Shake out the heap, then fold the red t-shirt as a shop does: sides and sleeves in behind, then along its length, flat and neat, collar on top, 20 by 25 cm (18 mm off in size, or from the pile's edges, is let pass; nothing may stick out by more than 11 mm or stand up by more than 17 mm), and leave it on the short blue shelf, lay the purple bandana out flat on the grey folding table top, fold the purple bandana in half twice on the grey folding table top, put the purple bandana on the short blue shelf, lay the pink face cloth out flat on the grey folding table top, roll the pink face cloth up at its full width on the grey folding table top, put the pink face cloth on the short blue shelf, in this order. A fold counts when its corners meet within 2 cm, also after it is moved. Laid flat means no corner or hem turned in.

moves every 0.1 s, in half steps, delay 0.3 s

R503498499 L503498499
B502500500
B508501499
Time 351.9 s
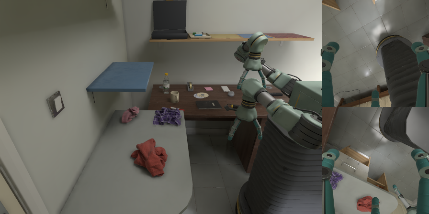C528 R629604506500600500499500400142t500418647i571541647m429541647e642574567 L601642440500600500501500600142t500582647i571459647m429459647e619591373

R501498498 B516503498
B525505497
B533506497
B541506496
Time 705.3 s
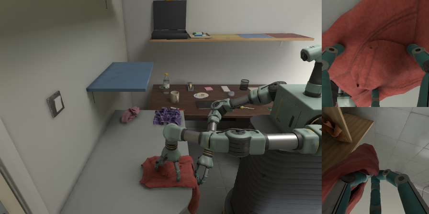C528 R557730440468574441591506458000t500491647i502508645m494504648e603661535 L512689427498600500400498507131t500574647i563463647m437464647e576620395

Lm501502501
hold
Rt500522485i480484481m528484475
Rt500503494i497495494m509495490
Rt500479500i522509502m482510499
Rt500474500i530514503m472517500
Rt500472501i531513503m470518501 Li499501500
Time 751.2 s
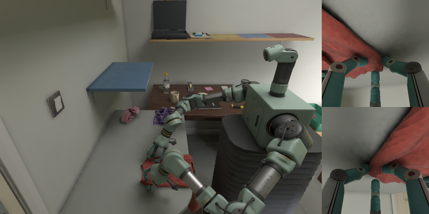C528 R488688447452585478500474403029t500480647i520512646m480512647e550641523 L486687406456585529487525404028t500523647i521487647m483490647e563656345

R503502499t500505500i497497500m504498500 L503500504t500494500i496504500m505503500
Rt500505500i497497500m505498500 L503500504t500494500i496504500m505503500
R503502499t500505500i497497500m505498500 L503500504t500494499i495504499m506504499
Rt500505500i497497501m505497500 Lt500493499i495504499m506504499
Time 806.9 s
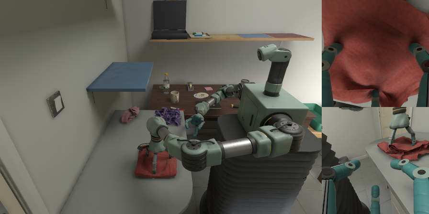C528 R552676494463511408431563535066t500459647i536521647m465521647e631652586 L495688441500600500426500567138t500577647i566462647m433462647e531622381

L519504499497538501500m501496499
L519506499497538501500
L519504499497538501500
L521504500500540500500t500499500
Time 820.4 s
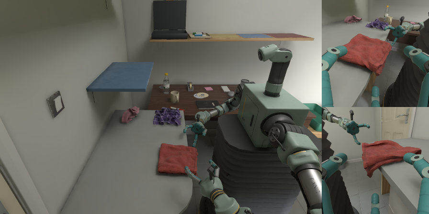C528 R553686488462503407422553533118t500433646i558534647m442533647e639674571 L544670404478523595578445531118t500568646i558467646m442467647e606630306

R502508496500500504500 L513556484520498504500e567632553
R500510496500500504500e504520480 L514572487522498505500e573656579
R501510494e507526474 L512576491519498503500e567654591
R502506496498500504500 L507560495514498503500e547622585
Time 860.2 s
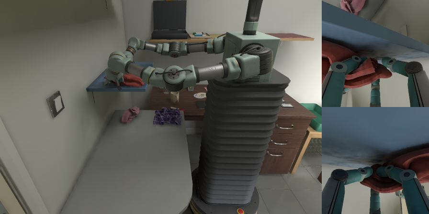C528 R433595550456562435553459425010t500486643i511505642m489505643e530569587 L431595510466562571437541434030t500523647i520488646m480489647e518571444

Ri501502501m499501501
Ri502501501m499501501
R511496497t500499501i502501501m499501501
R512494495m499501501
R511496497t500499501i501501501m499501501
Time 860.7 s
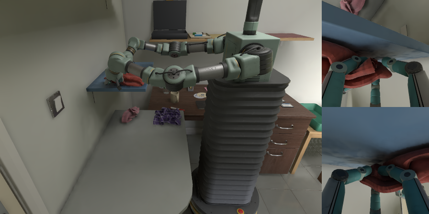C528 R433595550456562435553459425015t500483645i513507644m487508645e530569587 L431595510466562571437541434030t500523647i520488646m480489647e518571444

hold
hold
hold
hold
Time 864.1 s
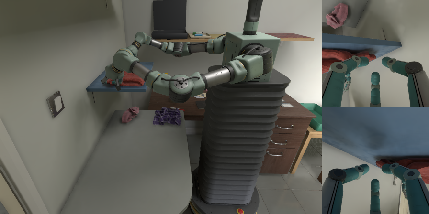C528 R436588568443562446555480419029t500478646i519512646m480511646e538573603 L432588491451561562435520427030t500523647i520488646m480489647e522574424

L503500499t500496500i497502500m504502500
L503504499502502501500t500495500i496502500
L503510499t500495500i496502500m504503500
L503514499504504500500t500495500i496503500m505503500
L503516499504504500500t500495500i496503500
L504518497506504501500t500495500i496503500m505502500
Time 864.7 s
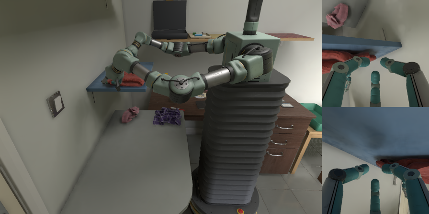C528 R436588568443562446555480419029t500478646i519512646m480511646e538573603 L433589491451561562434521428023t500519647i517490647m483490647e522575424

L505518498504504500500t500495500i496502500m505503500
L505520498504504500500t500495500i496502500m505503500
L504518500506506501500t500495500i495502500m505503500
L504518502506506501500t500495500i495503500m505503500
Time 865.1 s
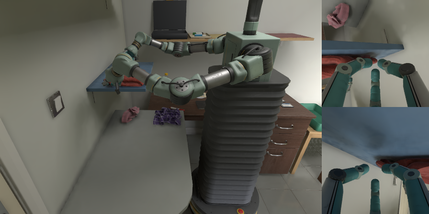C528 R436588568443562446555480419029t500478646i519512646m480511646e538573603 L432592491452559565432522430012t500513647i513493647m488493647e522577424

L503516506507506499500t500495500i495503500m505503500
L504514509505506498500i495503500
L504510514505506498500t500496498i495503498m506504497
L504508514504506500500t500494498i494504497m507504496
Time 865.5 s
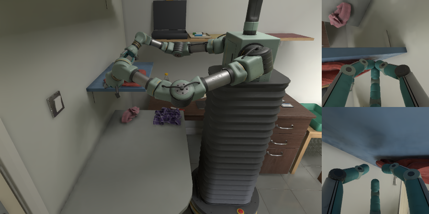C528 R436588568443562446555480419029t500478646i519512646m480511646e538573603 L433596491454557568430524433001t500508647i508495647m493496648e523580424

L504506514504504500500
L505504512t500494497
L505500507502502501500t500496498i496503498m505503497
hold
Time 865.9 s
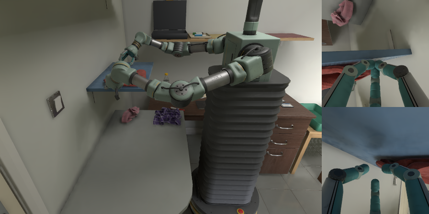C528 R436588568443562446555480419029t500478646i519512646m480511646e538573603 L433598494457555571428527436000t500507648i507496648m494496648e523581426

Lt500495498i495503497m506504497
hold
hold
L504498502
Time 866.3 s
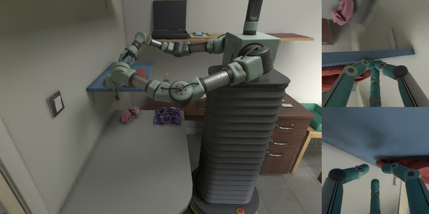C528 R436588568443562446555480419029t500478646i519512646m480511646e538573603 L433599495458555572427527437000t500507648i507496648m494496648e523582427

L504498505t500496498m505503497
L503498511
L503496515501500498500t500490495i489507493m513508492
L503496520t500481489i478513484m524514483
L503496520t500474482i469518473m532519471
L503496520t500474482m532519471
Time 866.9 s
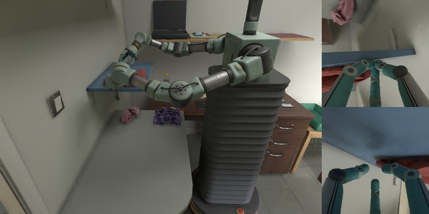C528 R436588568443562446555480419029t500478646i519512646m480511646e538573603 L433599496458554572427528437000t500506648i507496648m494496648e523582428

L504496518
L504496518
L503498520
L503498520
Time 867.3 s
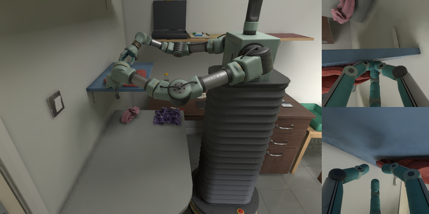C528 R436588568443562446555480419029t500478646i519512646m480511646e538573603 L432599500458555573428529437000t500505647i505496647m495496648e522581430

L501498519
L503496515
L503496511
hold
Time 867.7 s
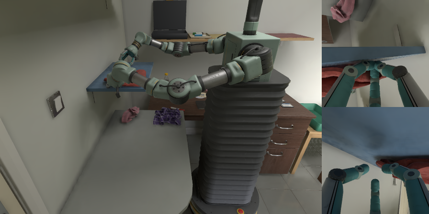C528 R436588568443562446555480419029t500478646i519512646m480511646e538573603 L432599503458555573428528437000t500505647i505496647m495496648e521581433

hold
hold
L506496494
L506496489
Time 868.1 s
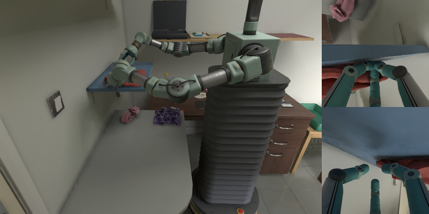C528 R436588568443562446555480419029t500478646i519512646m480511646e538573603 L432599505458555573428528437000t500505647i505496647m495496648e521581434

L508496481
L509496475
L509496471
R504496497 L508494468
L507494470
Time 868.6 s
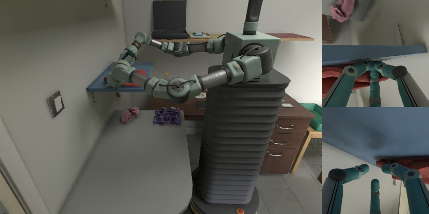C528 R436588568443562446555480419029t500478646i519512646m480511646e538573603 L432599504458555573428528437000t500505647i505496647m495496648e521581434

L509494471
L507496474
L508496481
L507496488
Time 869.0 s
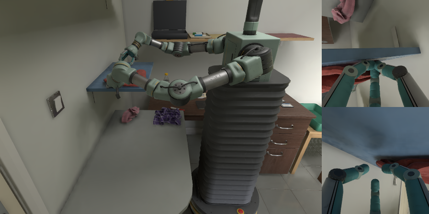C528 R436588568443562446555480419029t500478646i519512646m480511646e538573603 L433599499458555573428528437000t500505647i505496647m495496648e522582430

L506496494
Lt500487492i483510488m517511487
Lt500492495i489507493m512508492
Lt500496497i494503496m506504495
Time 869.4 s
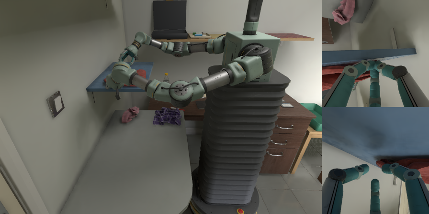C528 R436588568443562446555480419029t500478646i519512646m480511646e538573603 L433598495458555573428528437000t500505647i505496647m495496648e523582427

Lt500497498i496502498m505503497
L505494498498500499500t500498498i497501498m504502497
L507486495494502499500t500510500i507496500m494496500
L510474490486506497500t500524501i522487501m478487501
L515458485478508495500t500532500i528483500m473484500
L519448483470512493500t500524499i523486499m476486499
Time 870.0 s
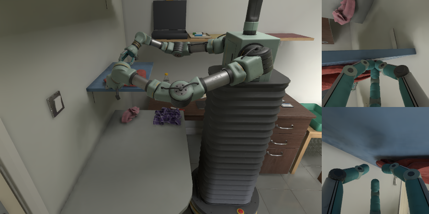C528 R436588568443562446555480419029t500478646i519512646m480511646e538573603 L434598495459555572428528437000t500507647i507495647m494495648e523582427

L521444486465512490500t500514499
L523444492463514489500i506497499
L524446502463514489500t500502500m498499500
L524448506464514492500i501500500
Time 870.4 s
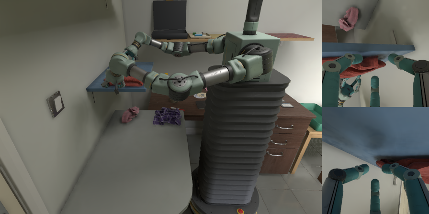C528 R436588568443562446555480419029t500478646i519512646m480511646e538573603 L435592493464565567425522437061t500539647i533480647m468480647e521574426

L523448512464512492500i500501500
L524450515464512492500t500499500m500501500
L524450518464512492500i499501500
L526454519465512490500
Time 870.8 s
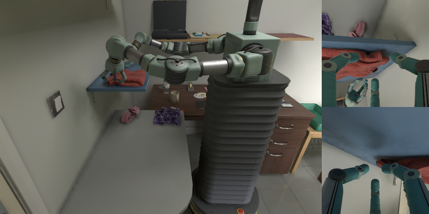C528 R436588568443562446555480419029t500478646i519512646m480511646e538573603 L439584493473580553421514440068t500542647i536478647m464478647e518558432

L524462518470510493500
L521472516474510493500
L521480511480508496500e523452642
L523484508484506496500e531462640
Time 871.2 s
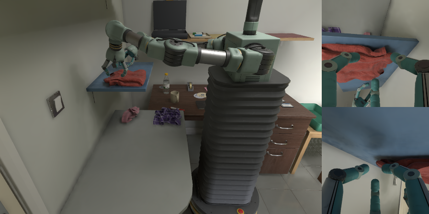C528 R436588568443562446555480419029t500478646i519512646m480511646e538573603 L442577495481591537418506444067t500541647i536479647m464479647e517543445

L524488502e524480590
hold
hold
hold
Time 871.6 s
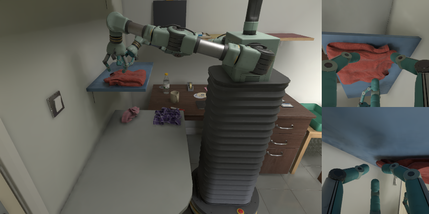C528 R436588569443562446555480419029t500478646i519512646m480511646e538573603 L444573498485595527415502447067t500541647i536479647m464479647e521534466

hold
hold
hold
hold
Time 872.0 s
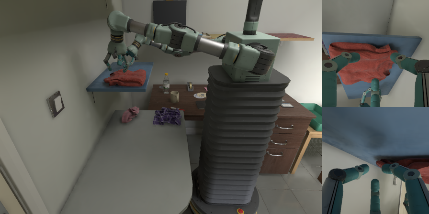C528 R436588568443562446555480419029t500478646i519512646m480511646e538573603 L444573498485595526415501447067t500541647i536479647m464479647e523532473

hold
L518500501496502500500
L526498507494502499500
L533498515490504497500
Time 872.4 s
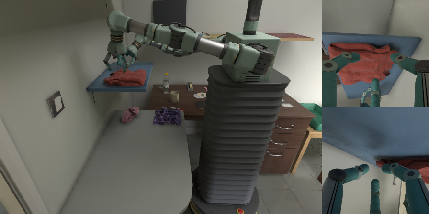C528 R436588569443562446555480419029t500478646i519512646m480511646e538573603 L444573498485595526415501447067t500541647i536479647m464479647e523532473

L531496515490504497500
L524498506
hold
hold
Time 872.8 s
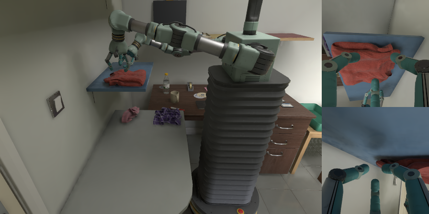C528 R436588568443562446555480419029t500478646i519512646m480511646e538573603 L447573500487596523414500448067t500541647i536479647m464479647e524532476

hold
L514500496
hold
hold
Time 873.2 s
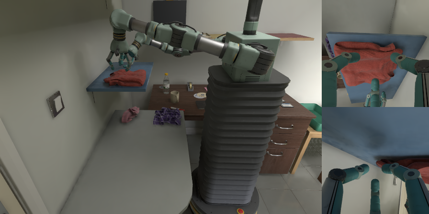C528 R436588568443562446555480419029t500478646i519512646m480511646e538573603 L448573501487597520414500449067t500541647i536479647m464479647e524532476

hold
hold
hold
hold
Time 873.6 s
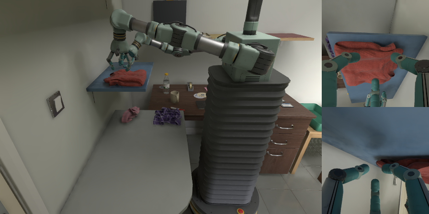C528 R436588569443562446555480419029t500478646i519512646m480511646e538573603 L448573501487597520414500449067t500541647i536479647m464479647e524532478

L511502497503500499500
L511508504508500498500
L514516512512502495500
L519522519518504492500e479528450
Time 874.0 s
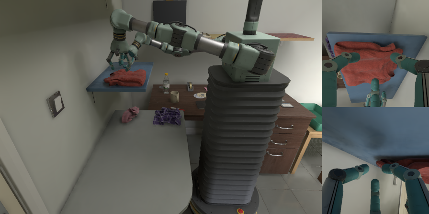C528 R436588568443562446555480419029t500478646i519512646m480511646e538573603 L448573501487597521414500449067t500541647i536479647m464479647e524532478

L525524525522506489500e477534433
L532522524526506487500
L537520520525506488500
L539514517522506489500
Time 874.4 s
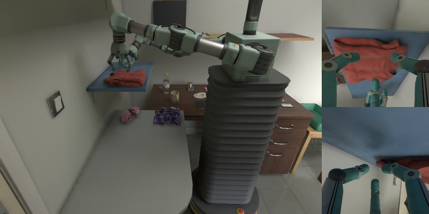C528 R436588569443562446555480419029t500478646i519512646m480511646e538573603 L448576504491596527413506450067t500541647i536479647m464479647e522533473

L534508509515506492500
L524504506
hold
hold
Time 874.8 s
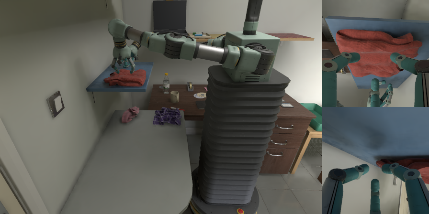C528 R436588568443562446555480419029t500478646i519512646m480511646e538573603 L452579508498592539413517454067t500541647i536479647m464479647e518539459

hold
hold
hold
hold
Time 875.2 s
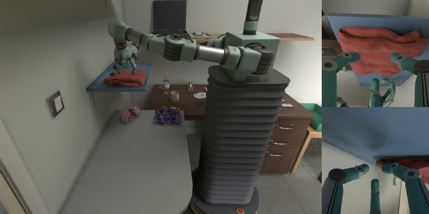C528 R436588569443562446555480419029t500478646i519512646m480511646e538573603 L454579509501591542412521456067t500541647i536479647m464479647e518541457

L513502493t500498500i499501500m502501500
L515508494500498500500t500490500i491505500m509506500
L515512494t500488500i490506500m511506500
L512512495t500487500i490506500m511507500
L509510496t500487500i490506500m511507500
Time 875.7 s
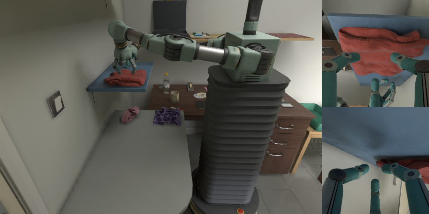C528 R436588568443562446555480419029t500478646i519512646m480511646e538573603 L454579509501591542412521457066t500541647i536479647m464479647e518541456

L508510498t500494500i490506500m510506500
L507512499t500494500i495503500m506503500
L507512499i495503500m504502500
L507512499t500495498i496502498m505503497
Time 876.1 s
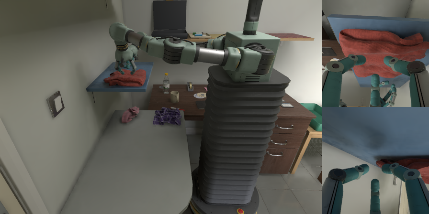C528 R436588568443562446555480419029t500478646i519512646m480511646e538573603 L455582509501591542413521456037t500525647i524486647m477487647e517543453

L508510498t500499500i498501500m501501500
L508510498
L508510498m499499501
L508510498
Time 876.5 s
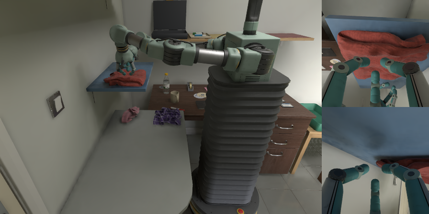C528 R436588568443562446555480419029t500478646i519512646m480511646e538573603 L455584509501591542413521456024t500520647i518490647m483490647e517545452

L505510498
hold
hold
L508500498
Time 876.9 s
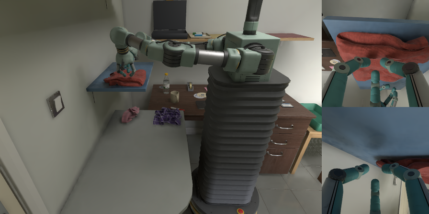C528 R436588568443562446555480419029t500478646i519512646m480511646e538573603 L455586509501591542413521456022t500519647i517490647m484491647e517547452

hold
hold
hold
hold
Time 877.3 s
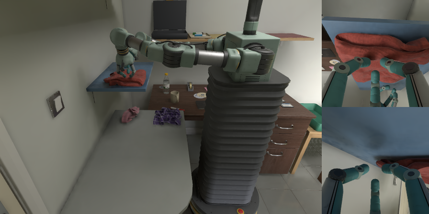C528 R436588568443562446555480419029t500478646i519512646m480511646e538573603 L455587510501591542413521456022t500519647i517490647m484491647e517547452

L506500497
L506504497
L506508497
L506510497
L506512497
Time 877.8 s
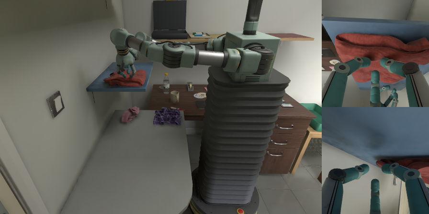C528 R436588568443562446555480419029t500478646i519512646m480511646e538573603 L455587510501591542413521456022t500519647i517490647m484491647e517547452

L506512497
L506512497
L506510497
L505510498
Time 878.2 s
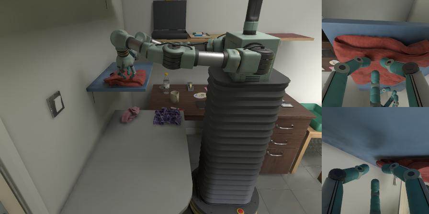C528 R436588569443562446555480419029t500478646i519512646m480511646e538573603 L455589510501591542413521456022t500519647i517490647m484491647e517549451

L505512498
L505512498
L506512497
L506510497
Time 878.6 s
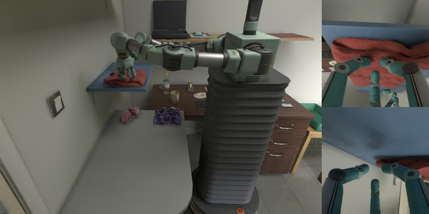C528 R436588568443562446555480419029t500478646i519512646m480511646e538573603 L455591510500591542413521456022t500519647i517490647m484491647e516550451

L506510497
L506512497
L506512497
L506512497501502498500
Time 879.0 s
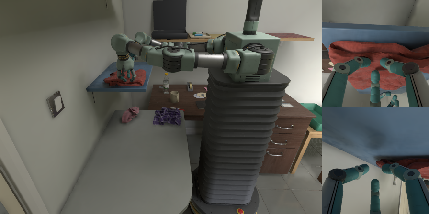C528 R436588568443562446555480419029t500478646i519512646m480511646e538573603 L455594510501591542413521456022t500519647i516490647m484491647e516552451

L505512496
L505514498i501500500
L505514498t500501500
L506496497t500501500
